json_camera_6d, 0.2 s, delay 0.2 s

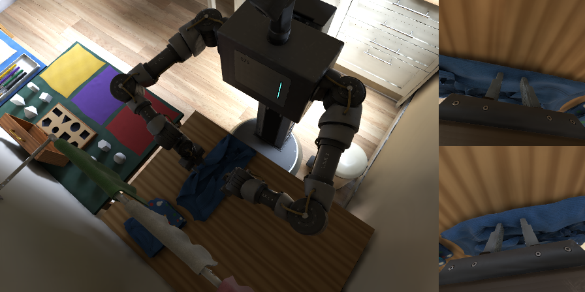R -88 94 1193, 30 50 81, 61 -76 25, 36. L 40 167 1154, -14 20 97, -61 75 -25, 36. Base. Camera 1949, -8 -37 -93
{"right": {"position": [-0.088, 0.094, 1.193], "rotation": [-0.738, -0.420, 0.528, 0.607, -0.756, 0.247], "gripper": 0.036}, "left": {"position": [0.040, 0.167, 1.154], "rotation": [0.779, 0.627, -0.017, -0.610, 0.752, -0.249], "gripper": 0.036}, "base": [0.000, 0.000, 0.000]}

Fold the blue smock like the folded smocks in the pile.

{"right": {"position": [-0.080, 0.104, 1.204], "rotation": [-0.739, -0.418, 0.529, 0.605, -0.757, 0.248], "gripper": 0.036}, "left": {"position": [0.039, 0.170, 1.167], "rotation": [0.778, 0.628, -0.017, -0.611, 0.751, -0.250], "gripper": 0.036}, "base": [0.000, 0.000, 0.000]}
